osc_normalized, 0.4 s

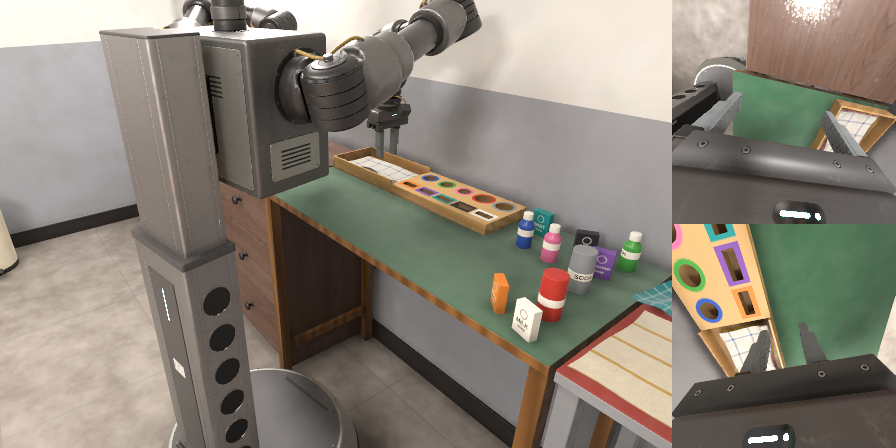R 506 -19 137, 0 0 -100, -99 13 0, 40. L 437 317 166, 0 0 -100, 99 -16 1, 110. Base. Camera -494 -824 547, 63 64 -44, 71 -71 -2

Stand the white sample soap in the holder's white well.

[0.000, 0.000, 0.000, 0.000, 0.000, 0.000, 0.27, 0.000, 0.000, 0.000, 0.000, 0.000, 0.000, -1.00, 0.000, 0.000, -0.069]
